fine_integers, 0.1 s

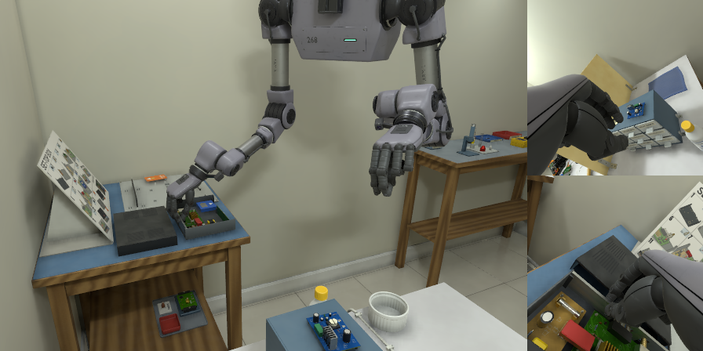R 432 -308 38, 8 -5 -100, 93 -35 9, 0, tips 15 40 124, 21 54 125, 5 53 126, -12 43 55, -28 40 51. L 437 316 292, 35 14 -93, -94 10 -33, 18, tips 15 -30 124, 22 -64 126, 5 -63 125, -11 -40 66, -27 -38 60. Base. Camera 1126 532 566, -75 -56 -34, -60 80 1
43183,-30837,3838,25164,17332,585,0,1483,4025,12438,2107,5447,12519,500,5273,12569,-1176,4260,5539,-2770,3994,5093,43675,31576,29181,-18914,20384,-1944,1781,1508,-3038,12445,2193,-6362,12558,500,-6277,12518,-1133,-4032,6588,-2703,-3757,5958,0,0,0

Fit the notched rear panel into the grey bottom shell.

43176,-30835,3323,25160,17336,585,17,1780,6135,11539,2002,4494,12143,500,4164,12002,-1165,4264,5532,-2749,4001,5086,43679,31576,29185,-18913,20384,-1945,1839,1505,-3016,12472,2226,-6412,12536,500,-6298,12480,-1130,-4032,6597,-2731,-3751,5966,-10,-7,5
